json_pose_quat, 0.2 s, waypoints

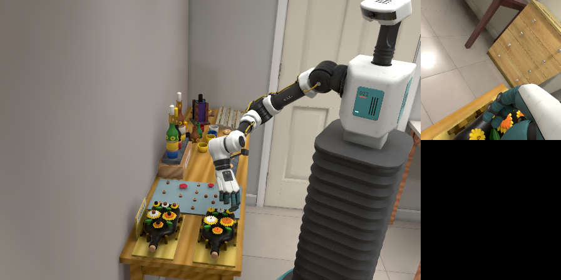R 365 -355 99, 1 0 -100, 59 81 0, 33, tips 15 23 124, 24 71 125, 6 71 126, -10 40 65, -22 39 59. Base. Camera 1440 233 977, -75 -48 -45, -55 83 4
{"arm": {"position": [0.365, -0.355, 0.099], "rotation": [0.003, 0.311, 0.951, 0.000], "gripper": 0.033, "thumb": [0.015, 0.023, 0.124], "index": [0.024, 0.071, 0.125], "middle": [0.006, 0.071, 0.126], "ring": [-0.010, 0.040, 0.065], "little": [-0.022, 0.039, 0.059]}, "base": [0.000, 0.000, 0.000]}

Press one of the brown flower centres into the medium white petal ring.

{"arm": {"position": [0.364, -0.355, 0.100], "rotation": [0.002, 0.311, 0.951, 0.001], "thumb": [0.015, 0.022, 0.124], "index": [0.024, 0.070, 0.125], "middle": [0.006, 0.070, 0.126], "ring": [-0.010, 0.040, 0.066]}}
